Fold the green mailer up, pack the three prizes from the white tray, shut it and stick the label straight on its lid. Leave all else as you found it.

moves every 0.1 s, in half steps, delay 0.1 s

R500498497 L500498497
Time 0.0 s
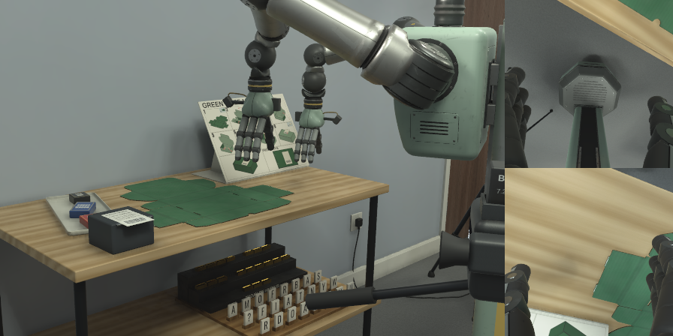C514 R552608757501600500459500409126t500425645i523574647m500574647r477574647e622512751 L509582646500600499540501592126t500576645i523426647m500426647r477426647e508486574

B502501495
B506504483
R502498499 B512508466
B518511451
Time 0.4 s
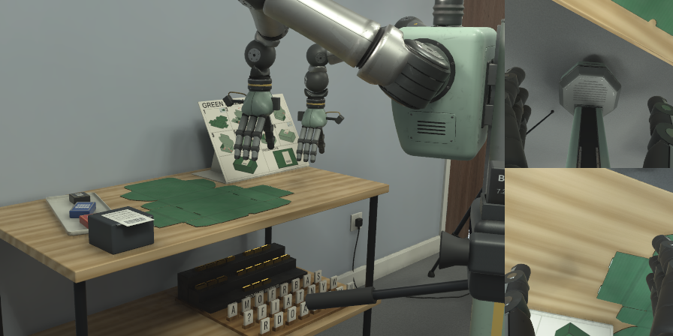C514 R556608759501600500456500410126t500425645i523574647m500574647r477574647e623512751 L509582649500600499543501590126t500576645i523426647m500426647r477426647e506486577

B523513441
B525514434
B526515432
B524514435
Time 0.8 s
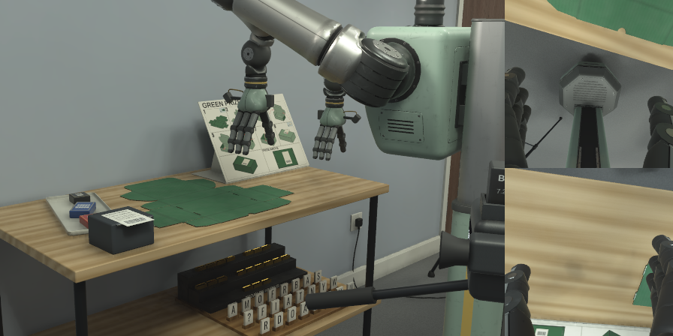C514 R573608768501600500440500420126t500425645i523574647m500574647r477574647e637512748 L507582669500600499559501581126t500576645i523426647m500426647r477426647e493486596

B521512443
B516510455
B511507470
B505503486
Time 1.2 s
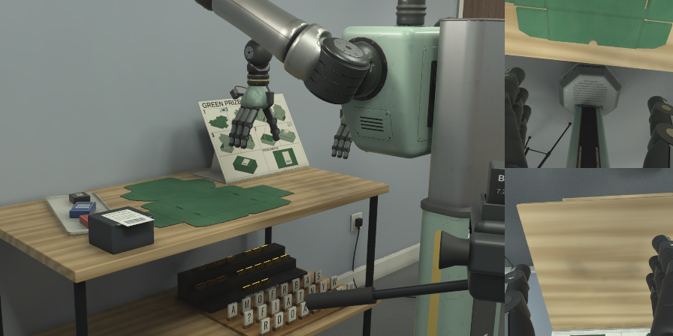C514 R590608773500600499429500430126t500425645i523574647m500574647r477574647e651512742 L509582685500600499571501570126t500576645i523426647m500426647r477426647e483486618

hold
hold
hold
L499500497
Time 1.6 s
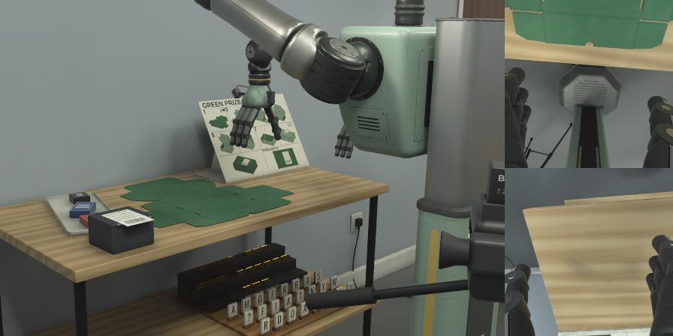C514 R592608773500600500428500431126t500425645i523574647m500574647r477574647e653512741 L510582686500600499572501570126t500576645i523426647m500426647r477426647e481486621

hold
hold
hold
hold
E507500
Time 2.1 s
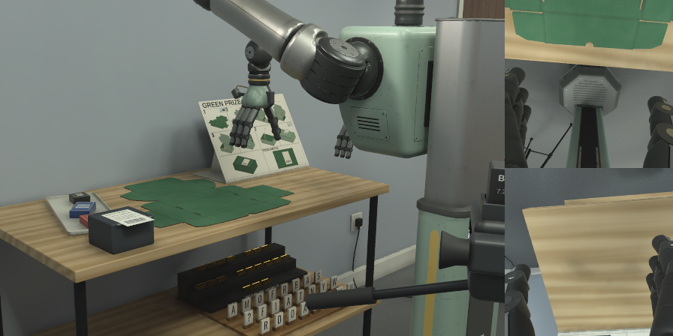C514 R591608773501600500428500431126t500425645i523574647m500574647r477574647e653512741 L509582686500600499572501570126t500576645i523426647m500426647r477426647e481486621

E526501
E549502
E560503
E549502
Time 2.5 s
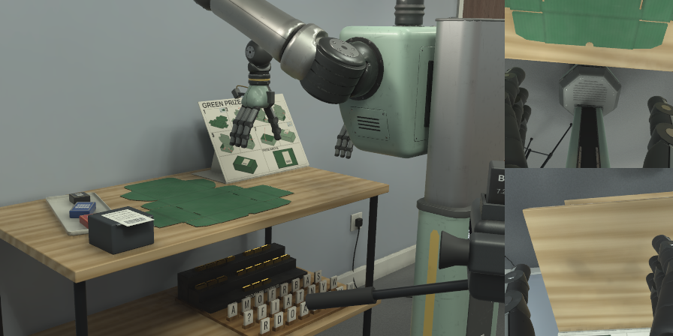C514 R591608773500600500428500431126t500425645i523574647m500574647r477574647e653512741 L509582686500600499572501570126t500576645i523426647m500426647r477426647e481486621

hold
hold
hold
hold
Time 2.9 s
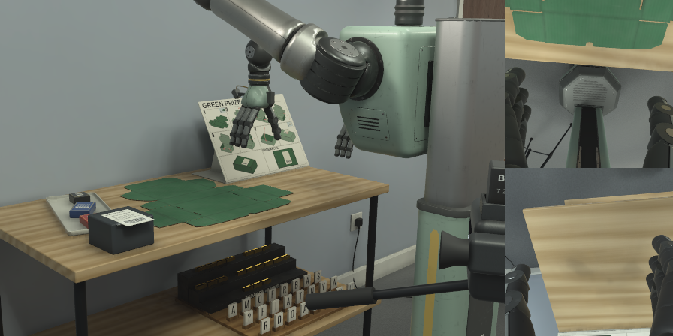C514 R591608773500600500428500431126t500425645i523574647m500574647r477574647e653512741 L509582686500600499572501570126t500576645i523426647m500426647r477426647e481486621

hold
hold
R480492495500500503500 L484500499501482499500t500499500i500501500m500501500r500501500
R459488491500500506500t500504500i500496500m500496500r500496500 L468500502506462497500t500496500i500504500m500504500r500504500
R439482489502498507500t500507500i500493500m500493500r500493500 L451500503507446496500t500492500i500508500m500508500r500508500
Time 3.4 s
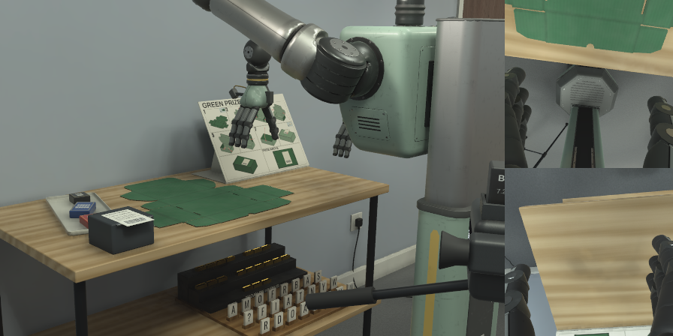C514 R589607773499600500428499431126t500425645i523574647m500574647r477574647e652512742 L508582687501600500565500576126t500575645i523427647m500427647r477427647e481487620

R426478487500498508500t500510500i500490500m500490500r500490500 L441500504507434496500t500490500i500510500m500510500r500510500
R423478488499500510500t500510500i500490500m500490500r500490500 L439500506510430496500t500489500i500510500m500510500r500510500
R423478488499500510500t500509500i500489500m500489500r500489500 L442502506510428496500t500491500i500510500m500510500r500510500
R425478489500498511500t500507499i500489499m500489499r500489499 L441500507508428494500t500493500i500511500m500511500r500511500
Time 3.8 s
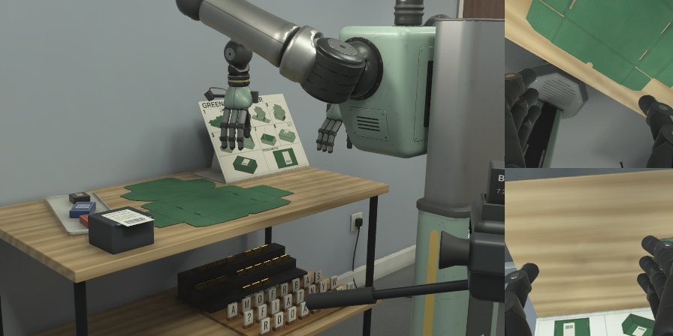C514 R573603771493600499428494431109t500436646i523562647m500562647r477562647e644510743 L495582689503600507522493597108t500564645i523439647m500439647r477439647e474492614

R423478488500498511500t500506499i500489499m500489499r500489499e453488502 L439500506508430494500t500494500i500511500m500511500r500511500
R423478488502498510500t500506500i500489500m500489500r500489500 L439500506508430494500t500494500i500511500m500511500r500511500
R423476488502500510500t500507500i500494500m500494500r500494500 L439500506508430491500t500493500i500510500m500510500r500510500e484520482
R425478486500500511500t500508499i500494500m500494500r500494500 L439500506508430488500t500492499i500504500m500504500r500504500e485520483
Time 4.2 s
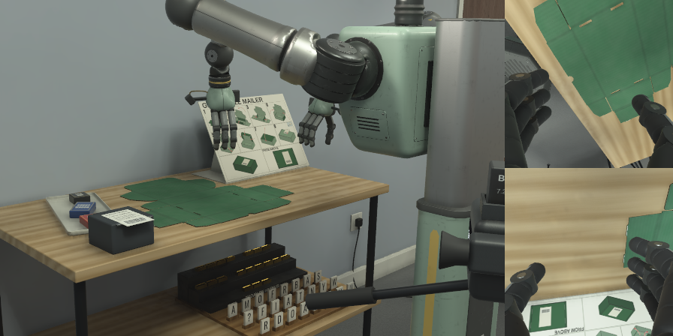C514 R556599769485599500430489430089t500442645i523549646m500549646r477549646e635508744 L482583691502599514469488594088t500557646i523451647m500451647r477451647e469497609

R423478488500498511500t500509500i500495500m500495500r500495500 L439500506508430486500t500491499i500504500m500504500r500504500e485522483
R423478488500498511500t500510500 L442502506508432486500t500491500
R425480489499500510500t500506500i500495500m500495500r500495500 L442500506508432486500t500496501i500505500m500505500r500505500
R425478489500500511500t500499500i500499500m500499500r500499500 L439500506508430486500t500501500i500501500m500501500r500501500
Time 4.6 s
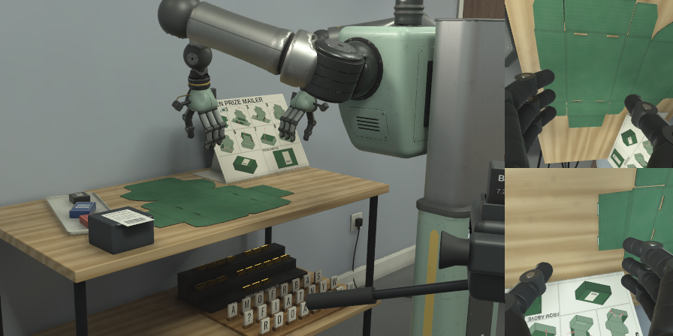C514 R539595767478597499431484429074t500452645i523544646m500544646r477544646e625507743 L469583693503598521425489565075t500548645i523456647m500456647r477456647e466501604

R423478488502498510500t500500499 L439500506510430484500t500499500
R423478488502498510500t500499500 L441502507508432483500i500501500m500501500r500501500
R425478486500500511500t500512500i500495500m500495500r500495500 L441500507508432480500t500487498i500507499m500507499r500507499
R426478487500500511500t500501500i500501500m500501500r500501500 L442500506507434479500t500499500i500499500m500499500r500499500
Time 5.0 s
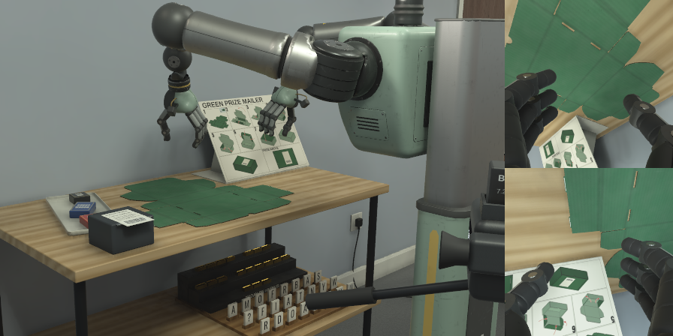C514 R522590765471596499433479429073t500452645i523542646m500542646r477542646e615507742 L455584695503596528402498518072t500547645i523458647m500458647r477458647e463507601

R425480489500498511500t500503500i500499500m500499500r500499500e443496484 L441498507508432477500t500498500i500499500m500499500r500499500
R428484489502498510500t500498500i500503500m500503500r500503500e442500483 L441500507508432477500t500503500i500496500m500496500r500496500
R435490490500500508500t500499500e446508484 L442504506508434477500t500501500
R450508491500500508500 L444514507509436479500
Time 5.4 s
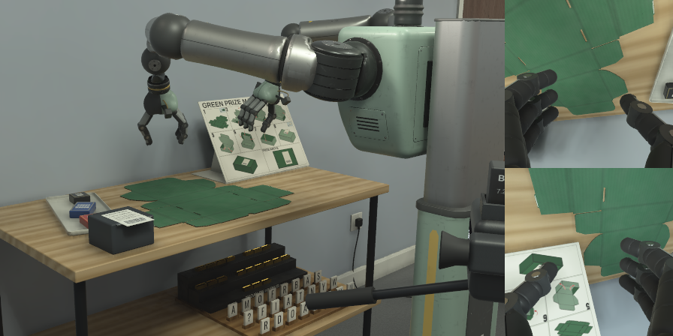C514 R505587763464593499435474428069t500456645i523542646m500542646r477542646e604506739 L442584697504594534407516468069t500544645i523458647m500458647r477458647e462512601

R469526495 L448528505507442481500
R489530497 L472538503504464487500
R499526499 L493538502
R504514498 L503524497
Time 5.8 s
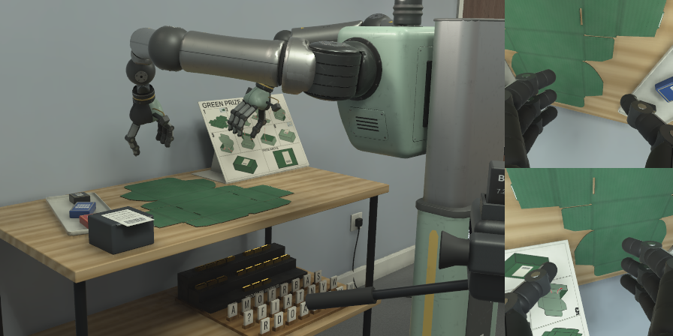C514 R499592762461592499436472428070t500455645i523543646m500543646r477543646e598510738 L433591699504592539425528440070t500544645i523457646m500457646r477457646e461519602

R504504498
hold
hold
hold
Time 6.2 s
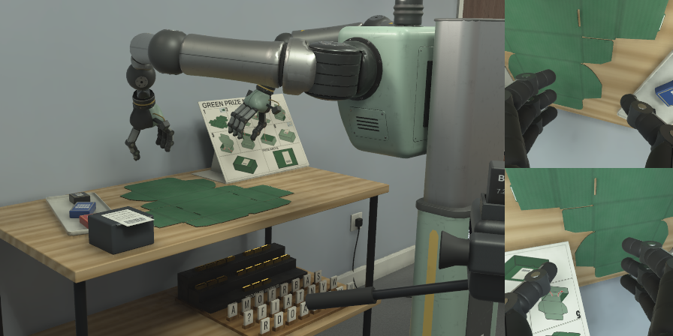C514 R499593762461592499436472428070t500455645i523543646m500543646r477543646e598511738 L433593698503592539425528440070t500544645i523457646m500457646r477457646e461521601

hold
R504498498
R506496497 L504496498
hold
L504496498
hold
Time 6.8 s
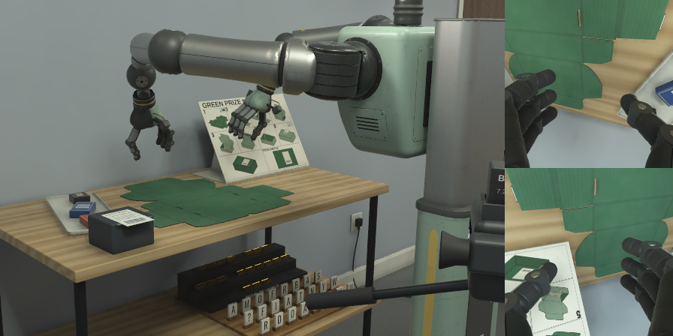C514 R499593762461592499436472428070t500455645i523543646m500543646r477543646e598511739 L434593698503592539425528440070t500544645i523457646m500457646r477457646e461520601

hold
R501502499 L503502497
R501514499e491520497 L503516497e503512508
R501532499e493536499 L501532499e504530510
R503546500e493546499 L503544500e503542508
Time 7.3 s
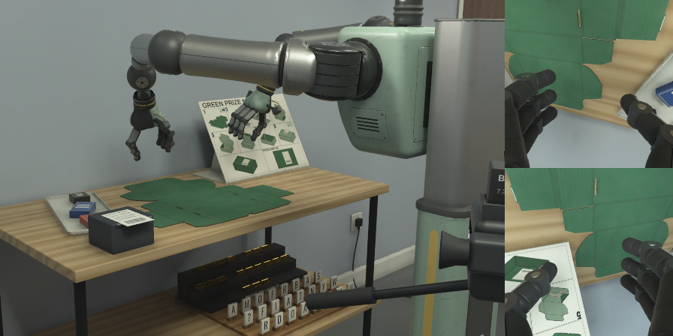C514 R499595762461592499436472428070t500455645i523543646m500543646r477543646e598512739 L434594698503592539425528440070t500544645i523457646m500457646r477457646e461521601

R503546500e493546499 L503548500e502544507
R503540497e493544499 L501540499e502542507
R503532497e494540497 L501532499e502538507
R503534497e494542497 L503534497e503540508
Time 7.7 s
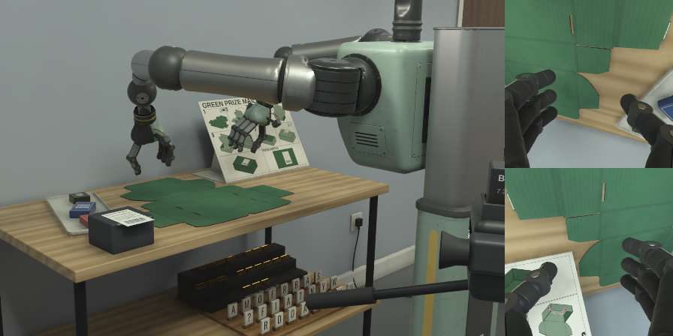C514 R499605762461592499436472428070t500455645i523543646m500543646r477543646e598522739 L434604699503592539425528440070t500544645i523457646m500457646r477457646e461530601

R501536499e493544496 L504536498e503544508
R501530499e493540496 L501528499e503540508
L501512499
R503500500
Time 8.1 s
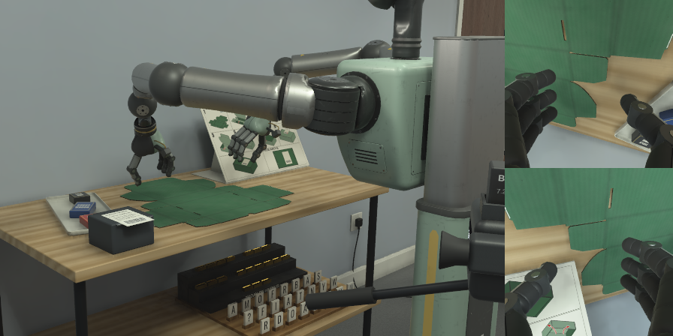C514 R499612762461592499436472428070t500455645i523543646m500543646r477543646e598530739 L434612699503592539425528440070t500544645i523457646m500457646r477457646e461539601

hold
R504502498
hold
R501502499 L501502501
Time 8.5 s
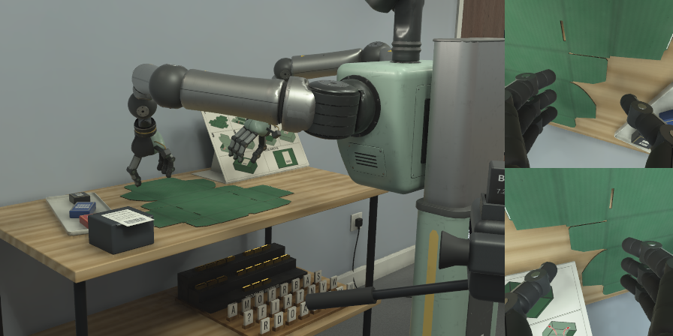C514 R499612762461592499436472428070t500455645i523543646m500543646r477543646e598530738 L434612698503592539425528440070t500544645i523457646m500457646r477457646e461539601

R500508500 L501508501
R500518500 L500518500
R499530501 L499530501
R499538504 L497536503
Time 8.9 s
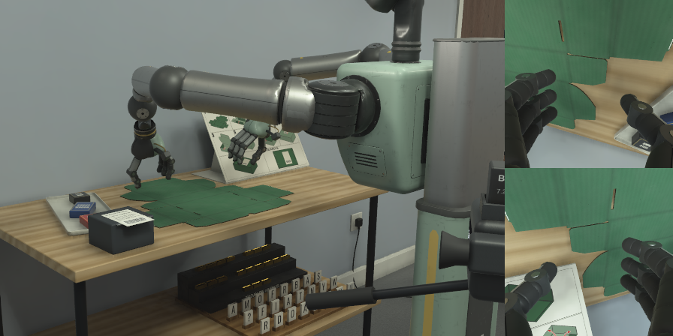C514 R499615762461592499436472428070t500455645i523543646m500543646r477543646e598532739 L434614699503592539425528440070t500544645i523457646m500457646r477457646e461540602

R499540504 L496538504499498501500
R499538504 L497538506
R497534503 L502532504
R499526501 L500526500501500501500
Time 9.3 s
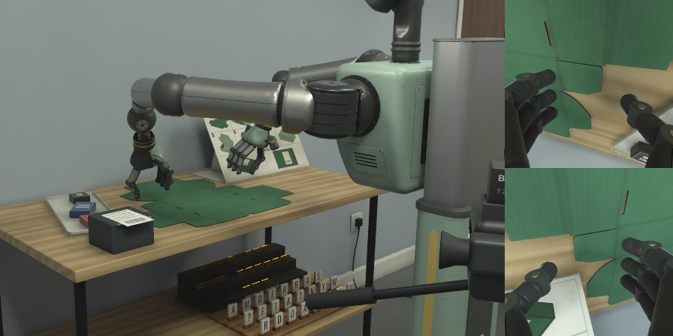C514 R498623763461592499436472428070t500455645i523543646m500543646r477543646e596537739 L432623700503592539425528439070t500544645i523457646m500457646r477457646e462544604

R500514500 L500514500
hold
hold
hold
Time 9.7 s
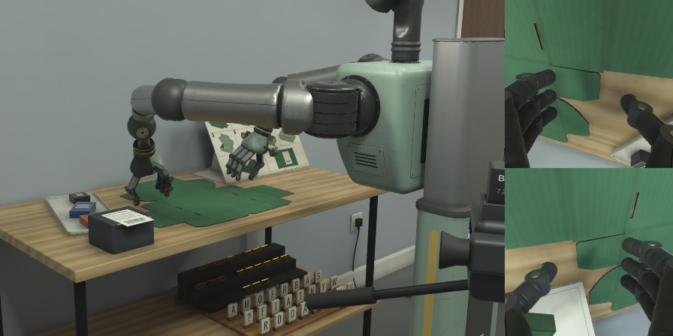C514 R498627764461592499436472428070t500455645i523543646m500543646r477543646e595539738 L432627701502592539425528439070t500544645i523457646m500457646r477457646e462547605

hold
R501510499 L504510496
R503522500 L510520493
R503526500 L510522493
R504520498 L506514497
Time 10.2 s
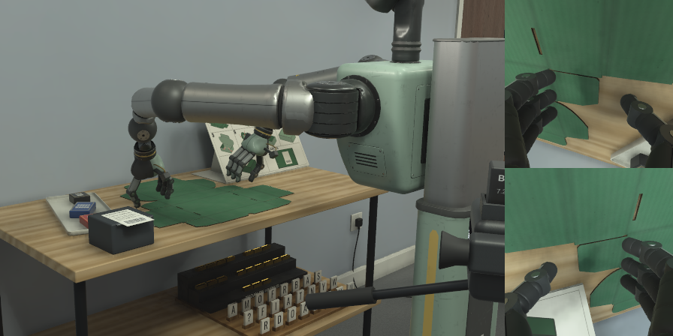C514 R498630764461592499436472428070t500455645i523543646m500543646r477543646e594541738 L433629700502592539425527439070t500544645i523457646m500457646r477457646e461548604

R503514497 L504510498
R503508497 L504506498
L503506497
R503508497
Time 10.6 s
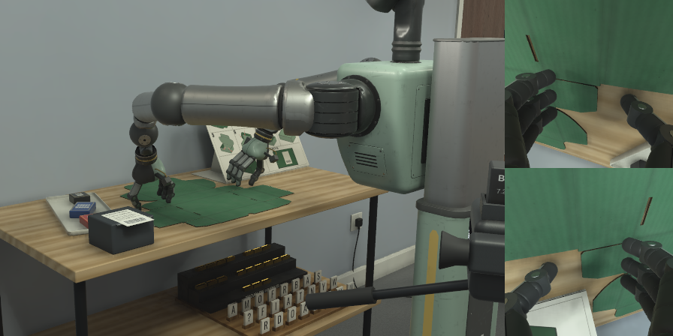C514 R498632764461592500436473428070t500456645i523543646m500543646r477543646e594542738 L433631700502592539425527439070t500544645i523457646m500457646r477457646e461549603

hold
Lt500501500
hold
R507508493t500498500 L508508494
R514508486 L514512488t500502500
R522508477 L524512478500500497500
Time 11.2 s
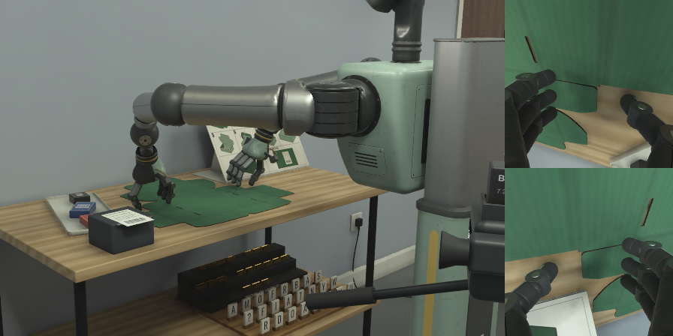C514 R498632764461592500436473428069t500456645i523543646m500543646r477543646e594542738 L434631699501592539425527440069t500544645i523457646m500457646r477457646e461549603

R529508470t500497501 L532512470
R539508460e537494513 L539512460
R546508452 L544512454t500503501
R550508448 L550512448e492504445
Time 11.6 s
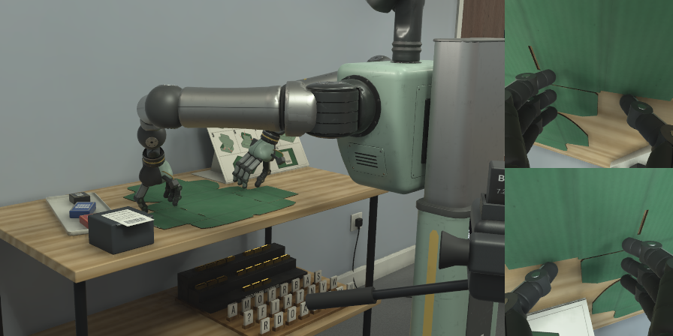C514 R504632757461592501436474427069t500456645i523543646m500543646r477543646e601541741 L439632693500592539424526440069t500543644i523457646m500457646r477457646e459550595

R551508449t500497500 L551512449
R550510451t500497500 L551512449
R548510449t500496500 L551512449498498493500t500503501
R550510448 L550512448
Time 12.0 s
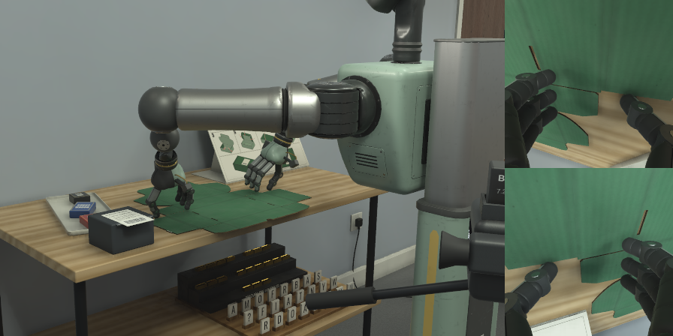C514 R514632747461592501436473427070t500456645i523543646m500543646r477543646e611540744 L449631684500592539424526440070t500544645i523457646m500457646r477457646e458550584

R551510449 L548514449t500504500
R551510449 L550514448500500494500t500504500
R550510451e537504505 L550514448
R543510455e533500504 L543514455
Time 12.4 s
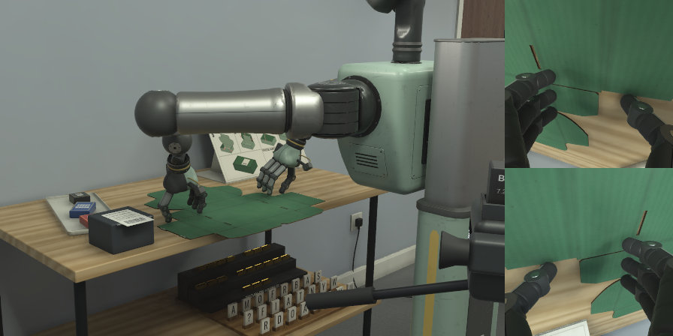C514 R524632737461592501437474427070t500455645i523543646m500543646r477543646e620540745 L458631674500592539424526440070t500544645i523457646m500457646r477457646e457550574

R535510464e523504502 L533514465
R521510478e513504501 L521514478
Re507508501 L511514488
R506510494
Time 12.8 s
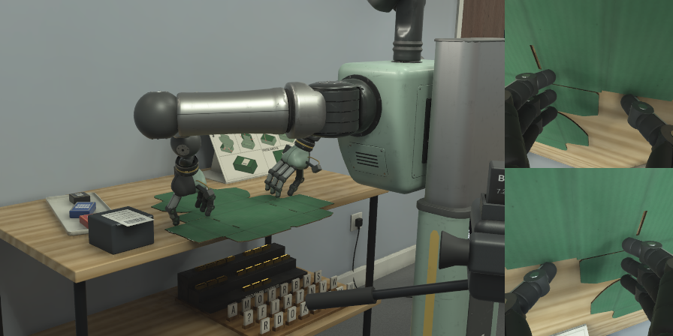C514 R529632732461592501437474427071t500455645i523543646m500543646r477543646e625539746 L463631669500592539424526440070t500545645i523457646m500457646r477457646e458550568

Rt500498501
R504508496 L506512494t500500501i500502500m500502500r500502500
R503500497 L506508494t500496500i500505500m500505500r500505500
R500490494 L504504496t500492500i500504500m500504500r500504500
R495482476496502493500 L503498500t500480497i500509499m500509499r500509499
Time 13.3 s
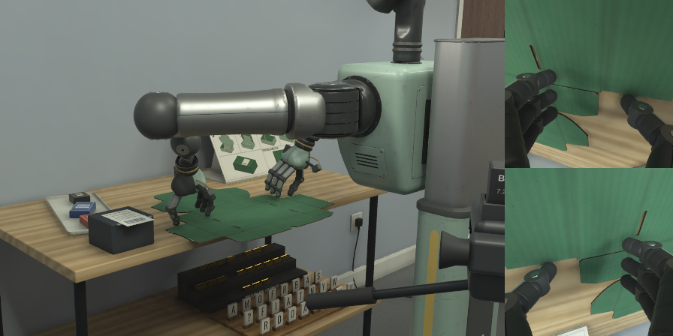C514 R529632732461592500436474427071t500455645i523543646m500543646r477543646e625539746 L463631669501592539424526440068t500544645i523458646m500458646r477458646e458551568

R490478449498502484500t500501500 L500490503503498494500t500470493i500515498m500515498r500515498
R490486424500502477500e411468484 L493480504504498493500t500502500i500501500m500501500r500501500
R494496408501502473500t500502499 L490478504507498490500t500511502i500496501m500496501r500496501
R494500403501502470500 L489482506511498486500
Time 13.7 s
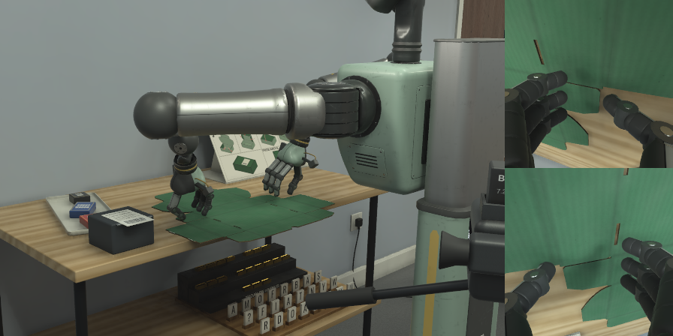C514 R527629722471596499433479429072t500454646i523543646m500543646r477543646e615535744 L463630669504592540426529439037t500524642i523469645m500469645r477469645e458550567

R494504403501502470500 L489486503515498481500
R492502407501502473500 L487486505517500480500
R495506412499502475500 L489488503517500480500
R496514429500502483500 L489490503517498480500
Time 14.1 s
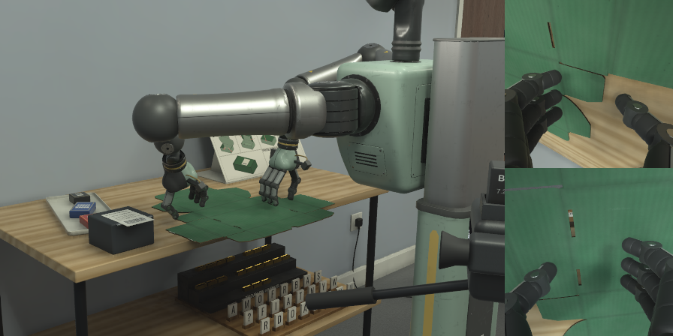C514 R526630702492600500429495430070t500455645i523543646m500543646r477543646e591531736 L460626671515586548431544442059t500539645i523463647m500463647r477463647e459551562

R495524451 L489488506517498480500
R497524475499500499500e476510485 L492488506517498480500
R501522487e487510493 L492490506517498480500
R503514497 L490492504517498480500
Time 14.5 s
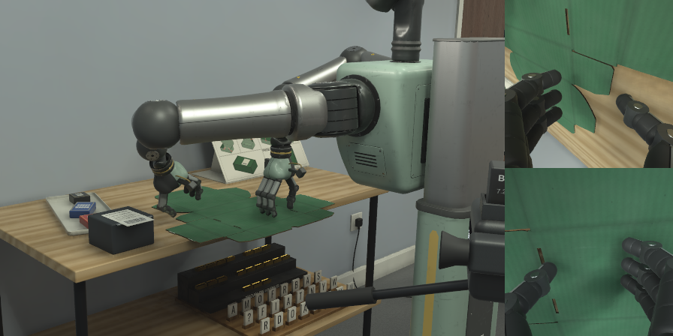C514 R524634690500600500428500430070t500455645i523543646m500543646r477543646e580534729 L458624672527576559440561448059t500540645i523463647m500463647r477463647e460554558

R504514498501500501500 L490492507517498480500
R506514497506500506500 L490502507517498480500
R506514497513500510500 L492508509514498483500
R507514496516500512500 L496514510508500488500
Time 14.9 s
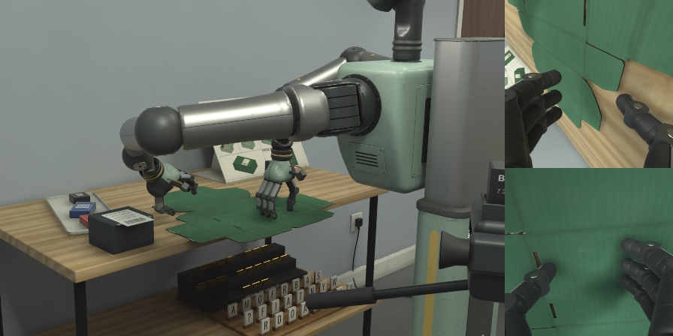C514 R524635690497600502428499430070t500455644i523542646m500542646r477542646e580534729 L455623674537564568452575455060t500540645i523463647m500463647r477463647e461557556

R507514496516500515500t500501501i500502501m500502501r500502501 L502518510
R507514496516500515500 L504518507501500499500
R506514497516500512500 L504514507
Ri500503501m500503501 L510508510
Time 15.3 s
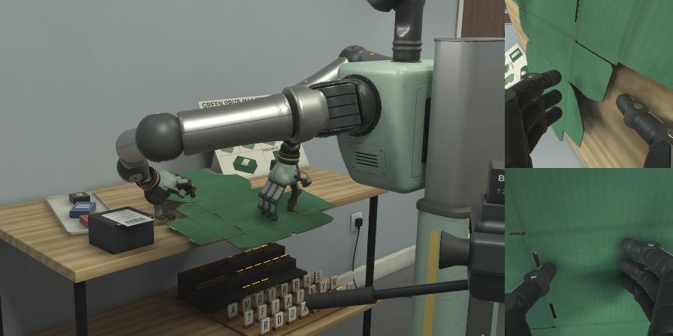C514 R525635689486598513428499430069t500455645i523542646m500542646r477542646e579533729 L455626676540559570456580459060t500540645i523463647m500463647r477463647e460560558

R503512500501500501500r500503501 L514502514
Ri500504501 L522500521e496498513
Rm500504501 L526500525
Rt500501500r500504500 L523500522
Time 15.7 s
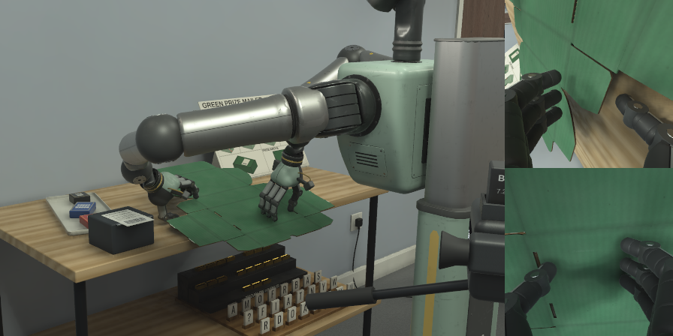C514 R525635689483597517428500430069t500455645i523542647m500542647r477542647e578533728 L458627678540559570456580459059t500539645i523463647m500463647r477463647e460560560

Rt500501500 L519498518
Ri500504500m500504500 Lt500502500
L506500503
Ri500505500m500505500
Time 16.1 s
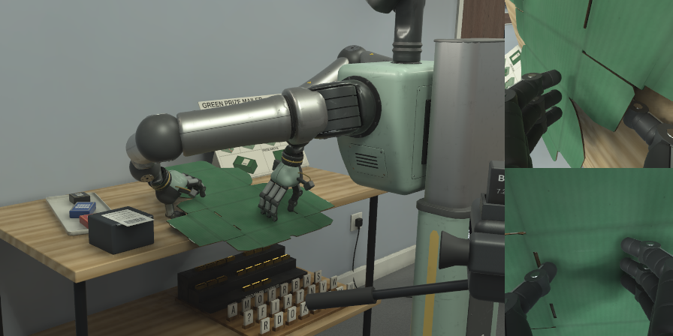C514 R525635689483597517428499430069t500455645i523542647m500542647r477544647e579533728 L461627682540559570456579458059t500539645i523463647m500463647r477463647e460561562

hold
Rt500503500i500500501m500500501r500499500
R501504501t500505500i500496500m500496500r500495500
R499496504
R489488514500504500500i500496500m500496500r500495500e500486497 Lt500503501
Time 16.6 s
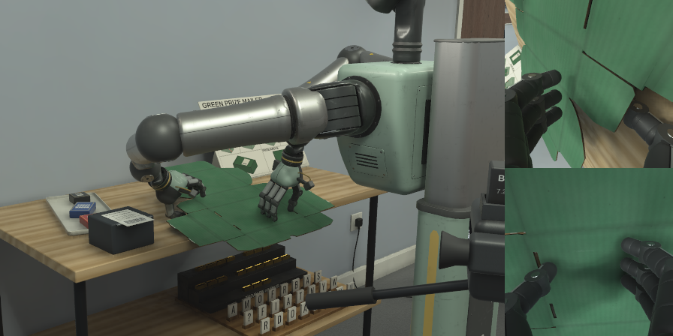C514 R525635689483597517428499430069t500456645i523542647m500542647r477543647e579533728 L461627682540559570456580458059t500539645i523463647m500463647r477463647e460561562

R478482523500508503500t500511499i500494500m500494500r500495500e504486501
R468484530499510504500t500522496i500488499m500489499r500489499e504498504
R461492535496512504500t500499500i500499500m500500499r500499500e506504506
R460496536496512504500t500494501i500503500m500503500r500502500
